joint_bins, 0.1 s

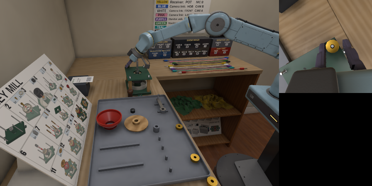R joints 12 66 0 48 2 33 -23, 861 -164 120, 62 -6 -78, -9 -100 0, 36. Torso joints 581. Camera 710 713 451, 8 -86 -50, -100 -9 0

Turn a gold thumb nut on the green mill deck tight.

139 132 149 121 123 142 91 127 128
